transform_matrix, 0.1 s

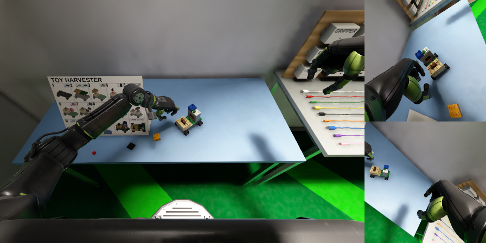R 401 -359 1173, -1 0 -100, 99 17 -1, 27, tips 15 17 124, 15 76 125, 6 43 74, -10 41 66, -21 39 60. L 523 66 865, 3 -3 -100, -51 86 -4, 12, tips 17 -28 107, 18 -66 108, 6 -44 74, -10 -41 64, -21 -39 59. Base. Head 0 54. Camera 96 -1 1419, 59 0 -81, 0 -100 0
right matrix: -0.169 0.986 -0.009 0.401 0.986 0.169 0.003 -0.359 0.004 -0.008 -1.000 1.173; gripper: 0.027; thumb: 0.015 0.017 0.124; index: 0.015 0.076 0.125; middle: 0.006 0.043 0.074; ring: -0.010 0.041 0.066; little: -0.021 0.039 0.060
left matrix: -0.861 -0.508 0.028 0.523 -0.509 0.860 -0.033 0.066 -0.007 -0.042 -0.999 0.865; gripper: 0.012; thumb: 0.017 -0.028 0.107; index: 0.018 -0.066 0.108; middle: 0.006 -0.044 0.074; ring: -0.010 -0.041 0.064; little: -0.021 -0.039 0.059
base: 0.000 0.000 0.000
head: 0.001 0.943

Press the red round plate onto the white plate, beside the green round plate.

right matrix: -0.169 0.986 -0.009 0.402 0.986 0.169 0.001 -0.359 0.003 -0.009 -1.000 1.173; middle: 0.006 0.043 0.073; ring: -0.010 0.041 0.065; little: -0.021 0.039 0.059
left matrix: -0.891 -0.454 0.016 0.503 -0.454 0.891 -0.025 0.118 -0.003 -0.030 -1.000 0.857; thumb: 0.017 -0.027 0.107; index: 0.018 -0.067 0.108; ring: -0.010 -0.041 0.066
